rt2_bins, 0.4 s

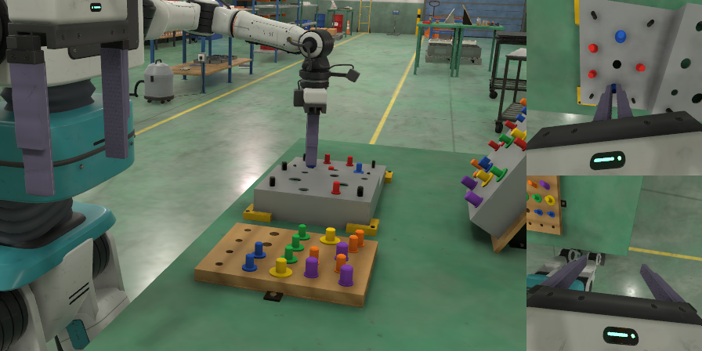R 288 -310 244, 0 0 -100, 0 -100 0, 128. L 369 496 53, 1 0 -100, 26 -97 0, 11. Base. Camera 618 -824 413, -25 92 -29, 96 27 3

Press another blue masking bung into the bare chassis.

0 128 128 128 128 128 128 0 128 128 124 128 128 128 255 128 128 128
